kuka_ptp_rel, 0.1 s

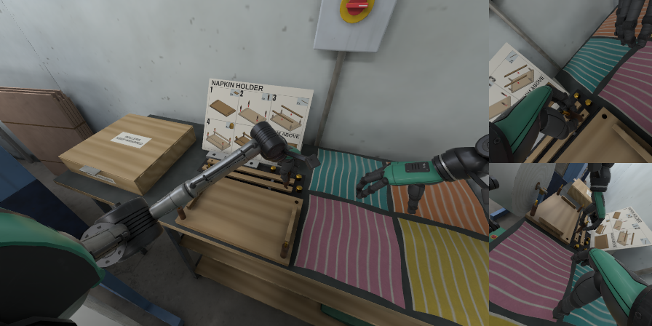R joints 54 39 -42 79 88 -82 -61, 534 -179 120, 1 0 -100, 9 100 0, 96, tips 15 -12 123, 21 106 124, 4 106 125, -13 107 122, -28 104 102. L joints 41 25 -40 100 26 -78 26, 551 79 105, 1 0 -100, -96 28 -1, 11, tips 16 -34 123, 24 -60 125, 7 -60 124, -10 -42 56, -22 -42 51. Torso joints 286. Base. Head 22 38. Camera 116 32 547, 68 30 -67, 37 -93 -3

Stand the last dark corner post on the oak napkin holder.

L: PTP_REL {A1 -0.17, A2 -0.68, A3 -0.90, A4 0.58, A5 -0.66, A6 -0.20, A7 0.18}
L: GRIP(0.0)
